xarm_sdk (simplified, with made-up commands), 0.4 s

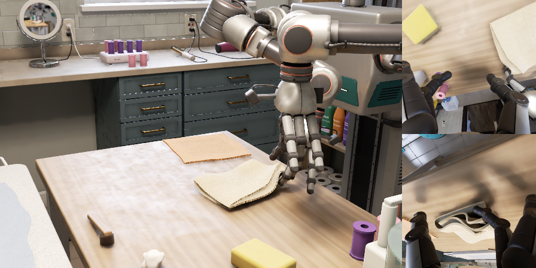R 378 174 28, 30 -12 -94, 27 96 -4, 89, tips 0 -91 136, 23 101 131, 0 15 147, -23 46 147. L 496 343 158, 0 0 -100, -36 -93 0, 68, tips 0 44 145, 23 -103 129, 0 -42 146, -23 -103 129. Base. Camera 1076 1087 506, -43 -84 -32, -89 45 1
right.set_servo_cartesian([378.4, 173.5, 28.1, -177.6, 19.0, 165.0])
right.set_gripper_position(597)
right.move_thumb(0.0, -91.2, 136.2)
right.move_index(23.0, 100.5, 130.8)
right.move_middle(0.0, 15.2, 146.9)
right.move_ring(-23.0, 46.1, 146.6)
left.set_servo_cartesian([496.3, 343.1, 157.5, -179.9, 0.2, -21.0])
left.set_gripper_position(456)
left.move_thumb(0.0, 43.9, 144.8)
left.move_index(23.0, -102.8, 129.0)
left.move_middle(0.0, -41.5, 146.4)
left.move_ring(-23.0, -102.7, 129.1)
base.move(0.0, 0.0, 0.0)

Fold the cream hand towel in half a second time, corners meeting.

right.set_servo_cartesian([382.5, 170.4, 24.4, -180.4, 32.7, 164.1])
right.move_thumb(0.0, -91.5, 136.0)
right.move_index(23.0, 101.2, 131.3)
right.move_middle(0.0, 15.1, 147.0)
right.move_ring(-23.0, 46.5, 146.8)
left.set_servo_cartesian([496.3, 342.9, 157.5, -179.9, 0.2, -21.0])
left.set_gripper_position(458)
left.move_thumb(0.0, 44.3, 144.8)
left.move_index(23.0, -103.1, 129.2)
left.move_middle(0.0, -41.6, 146.3)
left.move_ring(-23.0, -103.0, 129.3)
base.move(0.0, -0.1, 0.0)
